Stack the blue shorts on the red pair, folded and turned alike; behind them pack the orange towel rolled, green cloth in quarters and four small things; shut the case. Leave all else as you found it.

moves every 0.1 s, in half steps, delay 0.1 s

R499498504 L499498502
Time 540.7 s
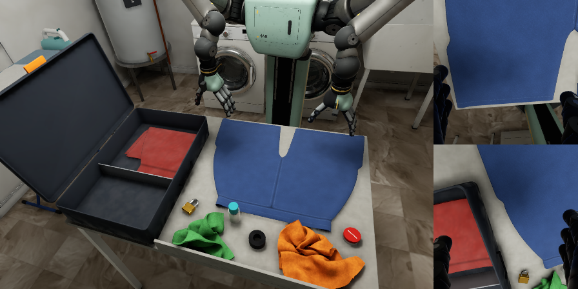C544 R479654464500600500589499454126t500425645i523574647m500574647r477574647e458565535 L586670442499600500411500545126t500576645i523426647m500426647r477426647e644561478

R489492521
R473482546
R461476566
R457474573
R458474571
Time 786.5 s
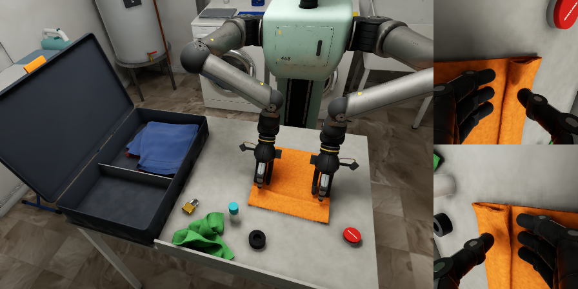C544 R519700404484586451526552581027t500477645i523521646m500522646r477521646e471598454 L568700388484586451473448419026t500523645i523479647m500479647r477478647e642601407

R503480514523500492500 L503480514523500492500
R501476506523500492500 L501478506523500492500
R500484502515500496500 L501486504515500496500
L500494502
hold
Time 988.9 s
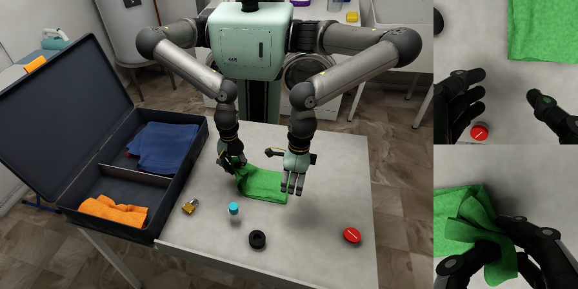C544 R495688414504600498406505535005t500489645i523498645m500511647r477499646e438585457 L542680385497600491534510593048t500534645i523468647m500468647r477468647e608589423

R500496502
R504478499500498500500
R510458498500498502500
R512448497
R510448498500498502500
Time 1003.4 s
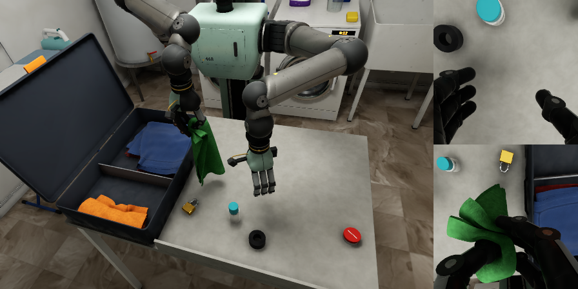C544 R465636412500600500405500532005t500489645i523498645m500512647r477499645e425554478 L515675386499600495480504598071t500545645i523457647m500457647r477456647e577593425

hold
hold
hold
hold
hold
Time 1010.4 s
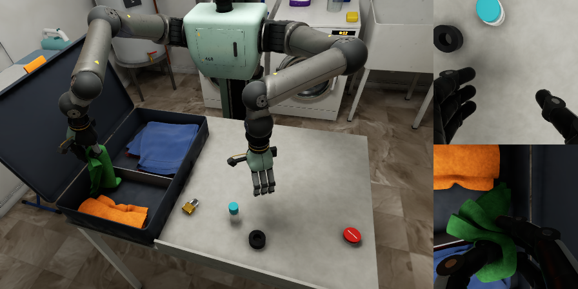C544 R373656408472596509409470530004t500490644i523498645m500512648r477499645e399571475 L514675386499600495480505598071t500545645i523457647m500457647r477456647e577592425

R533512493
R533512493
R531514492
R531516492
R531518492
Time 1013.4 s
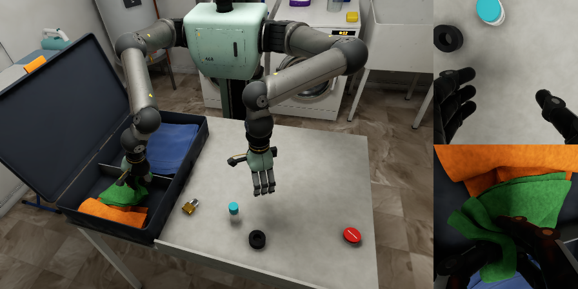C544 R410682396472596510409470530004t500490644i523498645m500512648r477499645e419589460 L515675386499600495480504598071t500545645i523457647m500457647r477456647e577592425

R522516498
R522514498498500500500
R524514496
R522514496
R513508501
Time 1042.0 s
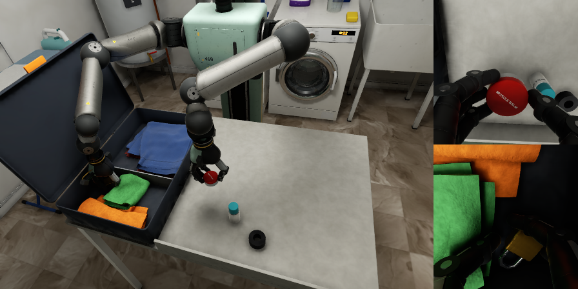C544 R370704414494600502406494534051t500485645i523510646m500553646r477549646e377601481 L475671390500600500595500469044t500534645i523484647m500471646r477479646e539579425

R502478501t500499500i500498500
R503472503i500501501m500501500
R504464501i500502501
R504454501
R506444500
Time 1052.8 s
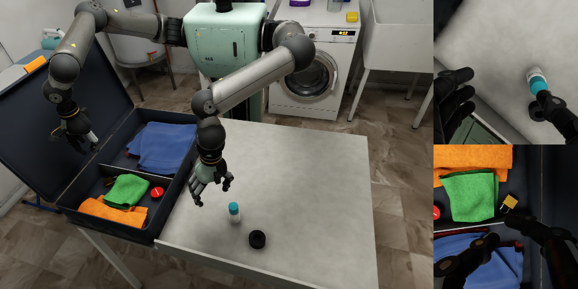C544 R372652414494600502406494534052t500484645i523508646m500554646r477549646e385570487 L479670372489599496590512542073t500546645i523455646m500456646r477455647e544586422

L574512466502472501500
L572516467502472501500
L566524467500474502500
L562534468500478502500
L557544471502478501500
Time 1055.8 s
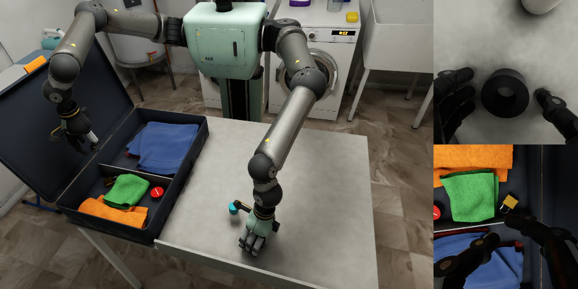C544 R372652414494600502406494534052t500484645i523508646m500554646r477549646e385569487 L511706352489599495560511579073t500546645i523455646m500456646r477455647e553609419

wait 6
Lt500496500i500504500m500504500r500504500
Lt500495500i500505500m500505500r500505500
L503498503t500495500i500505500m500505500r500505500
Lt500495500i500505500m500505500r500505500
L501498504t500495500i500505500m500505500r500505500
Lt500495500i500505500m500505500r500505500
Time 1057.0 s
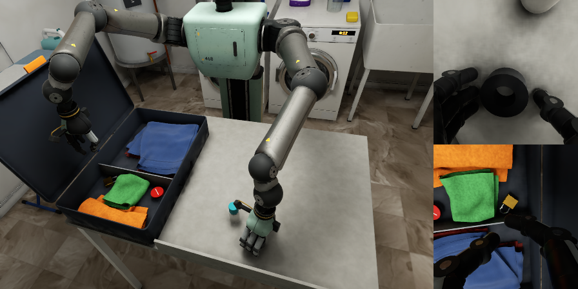C544 R372652414494600502406494534052t500484645i523508646m500554646r477549646e385569487 L511706352489599495560511579063t500542645i523460646m500461646r477460647e553609419

Lt500495500i500505500m500505500r500505500
Lt500495500i500505500m500505500r500505500
Lt500495500i500505500m500505500r500505500
Lt500495500i500505500m500505500r500505500
Lt500495500i500505500m500501500r500505500
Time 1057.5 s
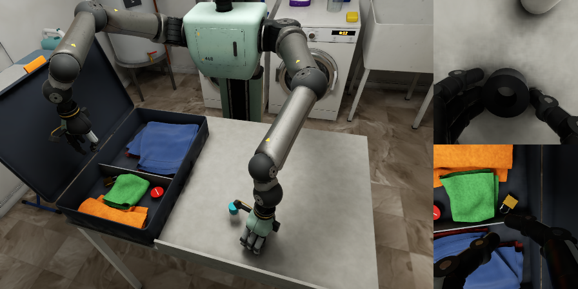C544 R372652414494600502406494534052t500484645i523508646m500554646r477549646e385569487 L511705352489599495560511579050t500535645i523467646m500467646r477467647e553609419

Lt500501500i500505500m500499500r500505500
Lt500501500i500505500r500505500
Li500505500r500505500
Li500505500r500505500
Li500505500r500505500
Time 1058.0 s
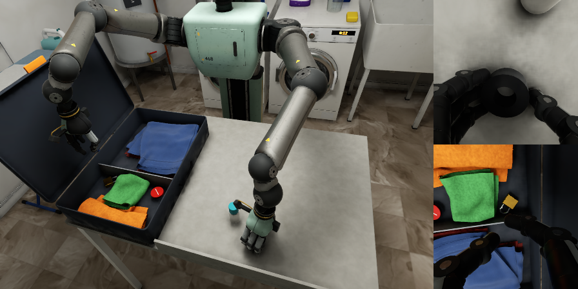C544 R372652414494600502406494534052t500484645i523508646m500554646r477549646e385569487 L511705352489599495560511579050t500535645i523474647m500466647r477474647e553609419

Li500499500r500505500
Li500499500r500505500
Lt500499500i500501500r500501500
Lt500494499i500504499m500503500r500502499
L501498504t500488497i500507498m500505499r500504498
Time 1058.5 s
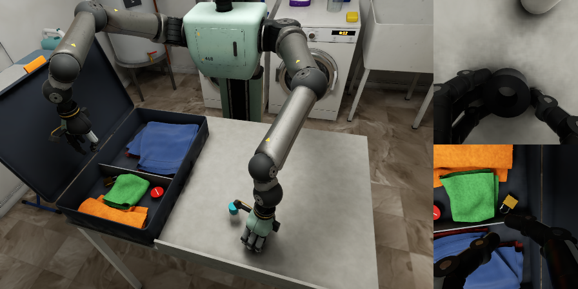C544 R372652414494600502406494534052t500484645i523508646m500554646r477549646e385569487 L511705352489599495560511579050t500535645i523476647m500467647r477479647e553609419

Lt500485497i500508498m500507499r500506498
Lt500487497r500507498
Lt500487497i500508498m500506499r500508498
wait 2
L499468504m500506499r500507498
L497440505
L491426506
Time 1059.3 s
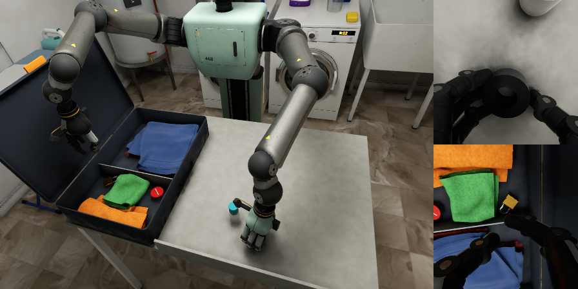C544 R372652414494600502406494534052t500484645i523508646m500554646r477549646e385569487 L511701352488599495560511579047t500533645i523477646m500468646r477479646e554608419

L487432512
L478432512
L471440516
L462446520
L454448522
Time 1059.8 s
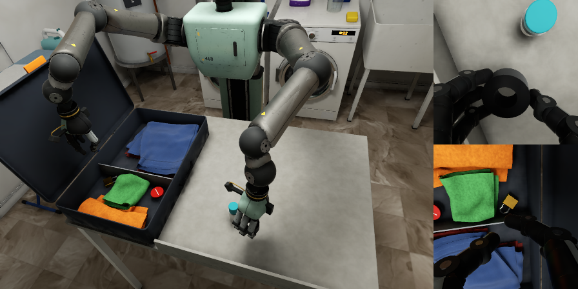C544 R372652414494600502406494534052t500484645i523508646m500554646r477549646e385569487 L505684354488599495560511579047t500533645i523477646m500469646r477479646e554598419

L447458526e462476504
L445466527e460480504
L443474527e456480505
L441478528e452480506
L441482528
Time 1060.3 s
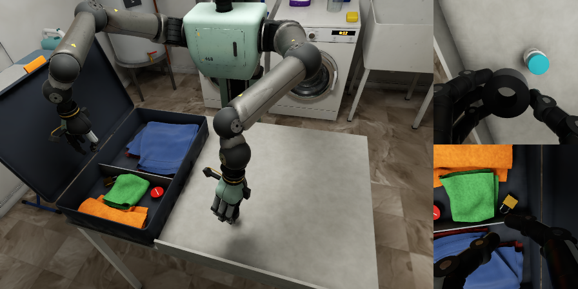C544 R372652414494600502406494534052t500484645i523508646m500554646r477549646e385570487 L490675361488599495561511579047t500533645i523477646m500469646r477479646e547591421

L437484529
L439486528
L438488531
L439490528e447496512
L437490529e442490515
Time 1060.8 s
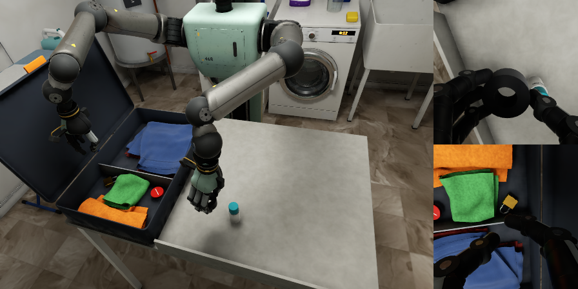C544 R372652414494600502406494534052t500484645i523508646m500554646r477549646e385570487 L473671368488599495560511579047t500533645i523477646m500469646r477479646e536589422

L441492528e442494515
L437494529e438504516
L439498528e440508517
L437500529
L441498526
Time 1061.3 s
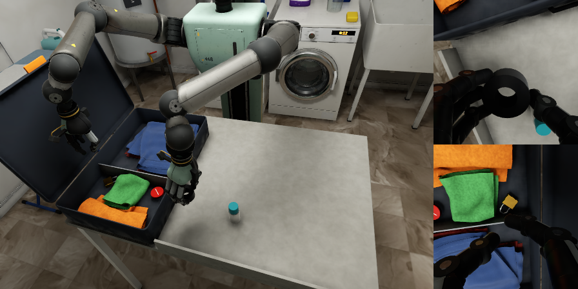C544 R372652414494600502406494534052t500484645i523508646m500554646r477549646e385570487 L455670375489599495561511579047t500533645i523477646m500469646r477479646e522587427

L439500528
L439500528
L437500529
L437500529e424522542
L441504528e428518548
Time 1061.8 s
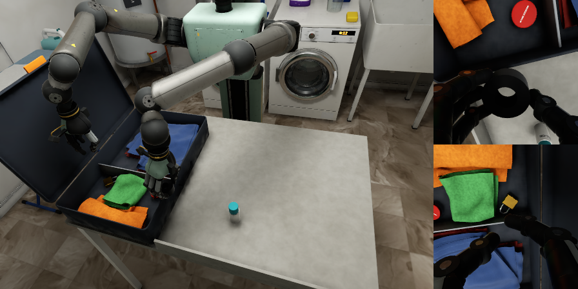C544 R372652414494600502406494534052t500484645i523508646m500554646r477549646e385570487 L437670382488599496561510579047t500533645i523477646m500469646r477479646e505591434

L444510525e433526546
L446520522e439536543
L459536517e460536529
L472552513e486520510
L486566510e500516498
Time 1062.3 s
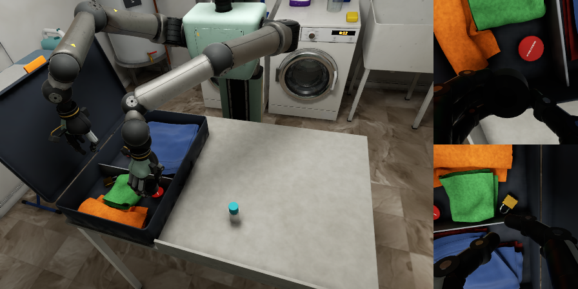C544 R371652414494600502406494534052t500484645i523508646m500554646r477549646e385570487 L422677387489599496561510579047t500533645i523477646m500469646r477479646e489597445

L497566505e502518493
L503570505499500502500e500536494
L505562505
L505538505
L504510501
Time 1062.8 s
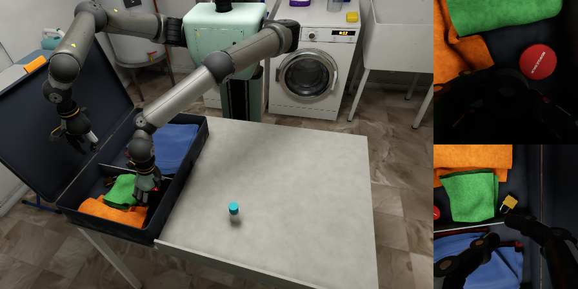C544 R372652414494600502406494534052t500484645i523508646m500554646r477549646e385570487 L421695388488599495561511579047t500533645i523477646m500469646r477479646e489603444

hold
hold
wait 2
R502502501 L505502503
R502516501e506524490 L505516503e498524500
R503532503e506540492 L505532503e498540500
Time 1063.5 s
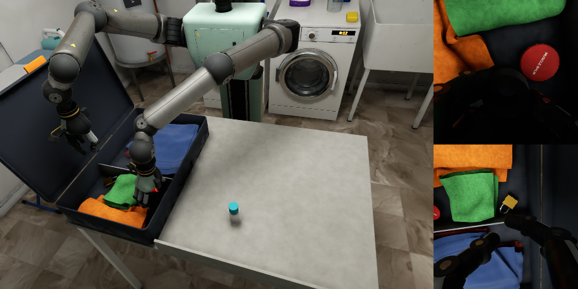C544 R372652414494600502406494534052t500484645i523508646m500554646r477549646e385570487 L421695388488599495561511579047t500533645i523477646m500469646r477479646e489604443

R503538503e506546492 L505538503e498550500
R502532501e504540493 L503532503e498546500
R504518501e504526493 L503518503e497532503
hold
hold
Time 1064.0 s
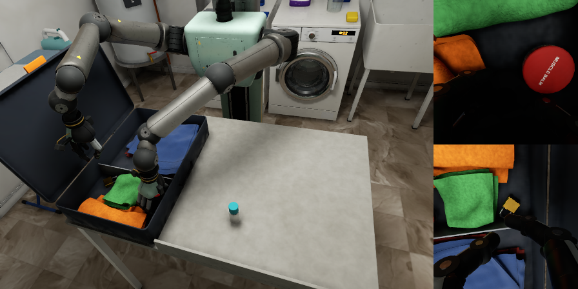C544 R371661414494600502406494534052t500484645i523508646m500554646r477549646e385579487 L421704388488599495561511579047t500533645i523477646m500469646r477479646e489612443

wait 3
Lt500494499i500504499m500503499r500504499
Lt500501500i500501500m500501500r500501500
Li500499500m500499500r500499500
Lr500499500
Lt500501500i500499500m500498500r500499500
L505498503i500498500r500498500
Lt500505500i500494500m500495500r500494500
Lt500509500i500486500m500492500r500486500
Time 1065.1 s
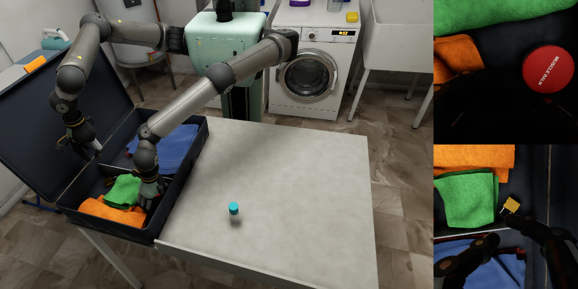C544 R372661414494600502406494534052t500484645i523508646m500554646r477549646e385579487 L421704388488599495561511579051t500535645i523475647m500467646r477477647e489612443

Lm500494500r500485500
Lt500508500i500492500m500497500r500489500
Lt500506500m500501500r500495500
hold
hold
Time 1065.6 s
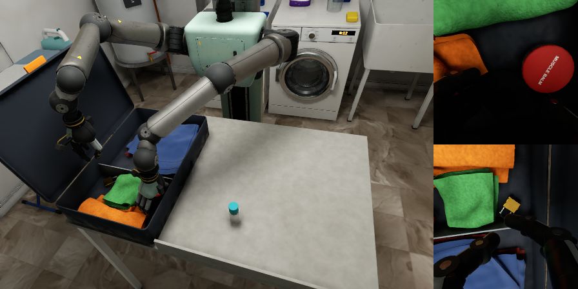C544 R372661414494600502406494534052t500484645i523508646m500554646r477549646e385579487 L421704388488599495561511579066t500544645i523462647m500461646r477462647e489612443

hold
Lt500501501
hold
L505496503t500500501
L505494503t500499500
L504488501
L504480501t500497500e495508503
L503468503t500496500e493504504
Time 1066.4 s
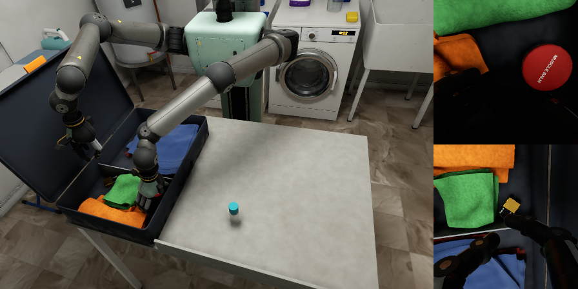C544 R372661414494600502406494534052t500484645i523508646m500554646r477549646e385579487 L421702388488599495561511579065t500545645i523462647m500461646r477462647e490612443

L503458505t500496500e495494503
L505460503t500496500e495492505
R503498503 L505478503e495500503
Le493510504
hold
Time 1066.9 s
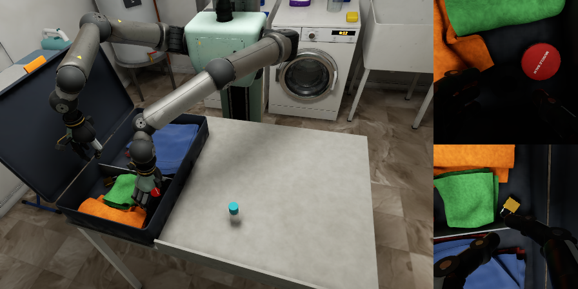C544 R372661414494600502406494534052t500484645i523508646m500554646r477549646e385579487 L421695388488599495561511579061t500540645i523462647m500461646r477462647e489609444

hold
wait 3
L509498504
hold
hold
hold
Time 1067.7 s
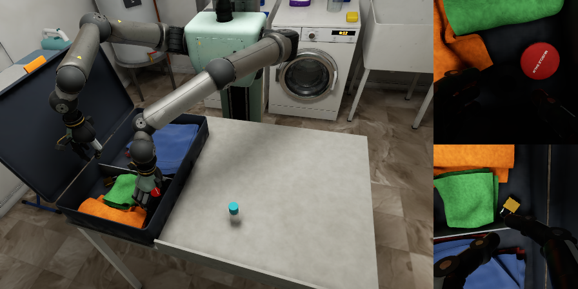C544 R372661414494600502406494534052t500484645i523508646m500554646r477549646e385579487 L421695388488599495561511579060t500540645i523462647m500461646r477462647e490608443

L510470506499502504500
L517440508498506507500e532456481
L524422506497510505500
L529428507497514505500
L535434501497516503500
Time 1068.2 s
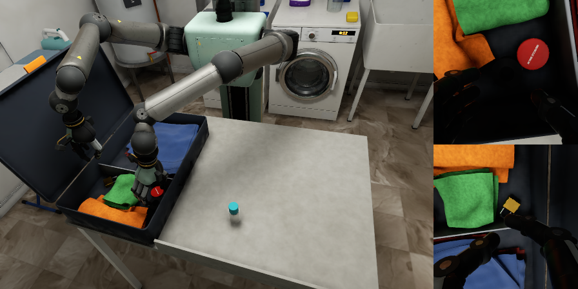C544 R372661414494600502406494534052t500484645i523508646m500554646r477549646e385579487 L424685389485599494564514576060t500540645i523462647m500461646r477462647e497599440

L543438497497520503500
L547454496497526503500
L553468497496530501500
L557480496494532501500
L556486494492534502500
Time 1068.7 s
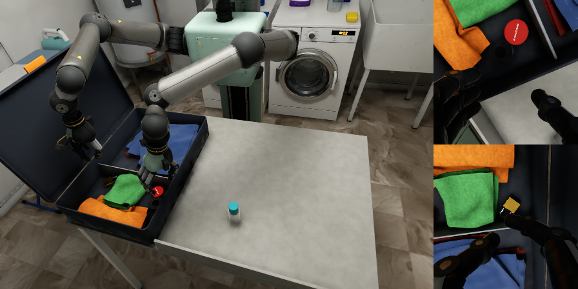C544 R372661414494600502406494534052t500484645i523508646m500554646r477549646e385579487 L435671388481598494578519560060t500540645i523462647m500461646r477462647e513586435

L556488494492536502500e550472493
L558490493492536500500
L556490494492536500500
L558492493492536502500
L560494491492536502500e557500487
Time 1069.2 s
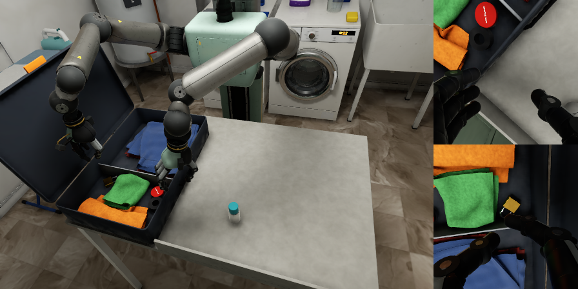C544 R372661414494600502406494534052t500484645i523508646m500554646r477549646e385579487 L449668385477597493593524529060t500540645i523462647m500461646r477462647e529578432

L562496490492536502500e558508483
L560496491492536502500e556510486
L556496494492536500500e550504493
L554498494492536500500e546506494
L552500493492534500500e544510495
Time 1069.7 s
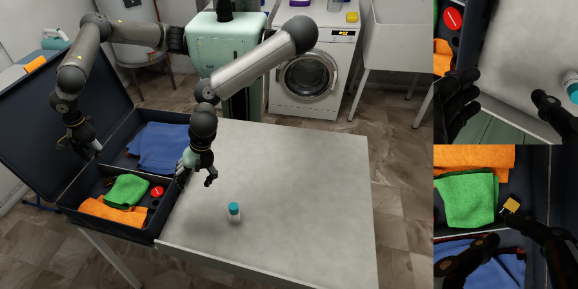C544 R372661414494600502406494534052t500484645i523508646m500554646r477549646e385579487 L465667382474596493596526494060t500540645i523462647m500461646r477462647e546577430

L554504492490534501500e544514493
L552508493489534499500e544518493
L551512491489536499500e542522493
L552516493489536499500e540522494
L551518491489534499500e539518498
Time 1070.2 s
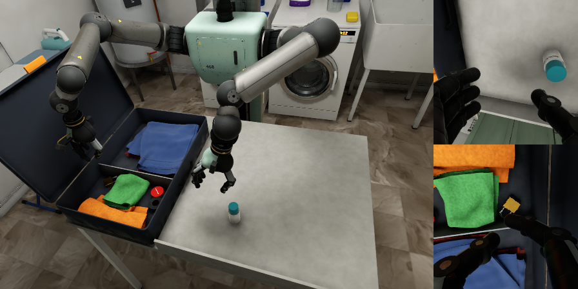C544 R372661414494600502406494534052t500484645i523508646m500554646r477549646e385579487 L478669380472596493589524461060t500540645i523462647m500461646r477462647e560580429

L551522491490534501500e539520498
L550526493490536501500e538528496
L549526491487536499500e538532494
L549528491487536499500e536534495
L546528492489532499500
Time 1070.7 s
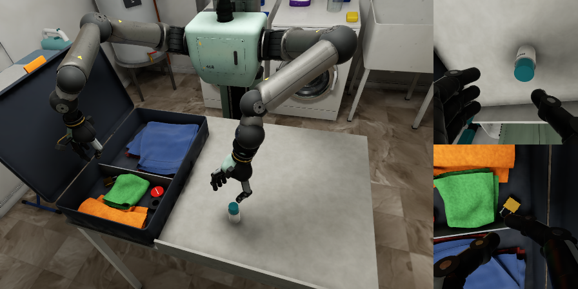C544 R372660414494600502406494534052t500484645i523508646m500554646r477549646e385579487 L492676377470595493571518432060t500540645i523462647m500461646r477462647e572586428

L528518497494520500500
L508504500
L500498502500502500500
hold
hold
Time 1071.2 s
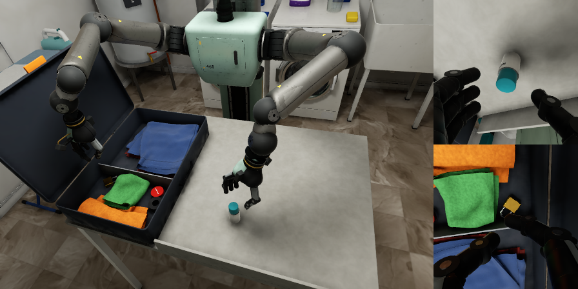C544 R372661414494600502406494534052t500484645i523508646m500554646r477549646e385579487 L498680375469595493560514421060t500540645i523462647m500461646r477462647e577590428

hold
hold
L499498502
L496498501
hold
hold
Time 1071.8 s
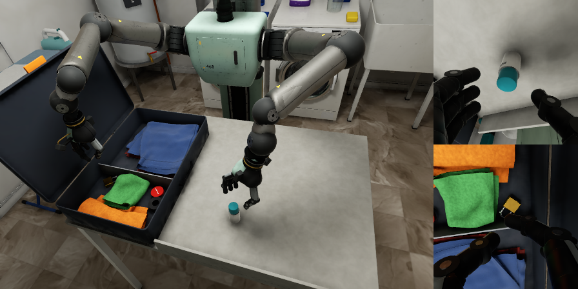C544 R372661414494600502406494534052t500484645i523508646m500554646r477549646e385579487 L498680375469595493559514421060t500540645i523462647m500461646r477462647e576589428

hold
L493516496
L483534492
L481544490
L484540494
L491534498
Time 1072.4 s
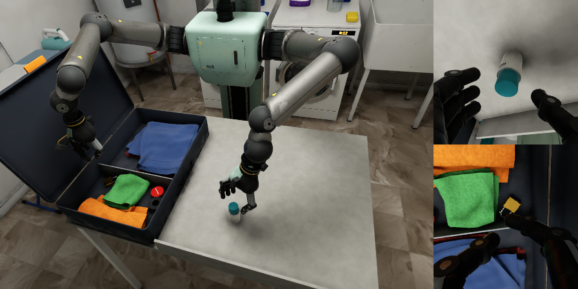C544 R372661414494600502406494534052t500484645i523508646m500554646r477549646e385579487 L495686374469595493559514421060t500540645i523462647m500461646r477462647e573593426

L496522501
L500514500
L500508502
hold
hold
